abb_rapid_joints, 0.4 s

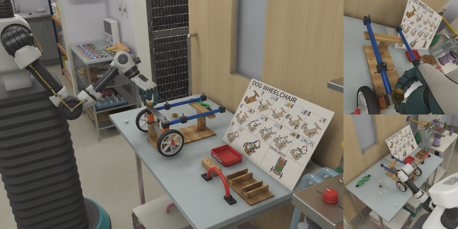R joints 21 11 107 -16 -100 39, 480 -357 170, 0 0 -100, 67 -74 0, 19, tips 9 30 124, 24 63 125, 6 64 125, -11 43 56, -22 42 51. Torso joints 436. Base. Camera 0 -1630 734, 38 82 -42, 90 -44 -5
MoveAbsJ [20.6,10.6,106.7,-16.4,-100.3,39.5], vmax, fine, tool0;
g_MoveTo 18.9;
Set_thumb [8.9,29.6,123.6];
Set_index [23.6,63.0,124.8];
Set_middle [5.7,64.0,124.8];
Set_ring [-10.5,42.9,55.9];
Set_little [-22.1,42.2,50.7];
Set_torso [435.8];
Set_base [0.0,0.0,0.0];

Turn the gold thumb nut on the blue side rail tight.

MoveAbsJ [22.6,8.0,103.3,-22.9,-102.4,45.4], vmax, fine, tool0;
g_MoveTo 3.1;
Set_thumb [26.9,65.6,107.6];
Set_index [20.5,45.0,117.8];
Set_middle [5.3,46.5,116.4];
Set_ring [-10.8,43.2,55.9];
Set_little [-21.6,41.8,51.1];
